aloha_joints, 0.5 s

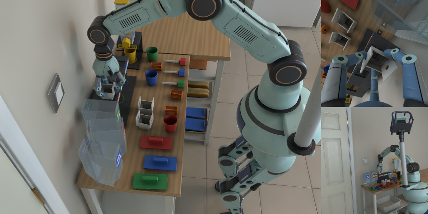R joints -1 40 72 7 61 -2, 604 35 999, 1 10 -99, 100 0 1, 47, tips 0 -28 145, 29 16 146, -29 16 146. Torso joints 302. Base. Camera 317 843 1878, 7 -64 -76, -99 -10 -1
[-0.015, 0.705, 1.263, 0.115, 1.064, -0.040, 0.33, 0.000, -0.028, 0.145, 0.029, 0.016, 0.146, -0.029, 0.016, 0.146, 0.302, 0.000, 0.000, 0.000]

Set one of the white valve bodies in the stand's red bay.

[-0.026, 0.731, 1.310, 0.095, 0.988, -0.027, 0.23, 0.000, -0.018, 0.142, 0.012, 0.010, 0.140, -0.012, 0.010, 0.140, 0.302, 0.000, 0.000, 0.000]
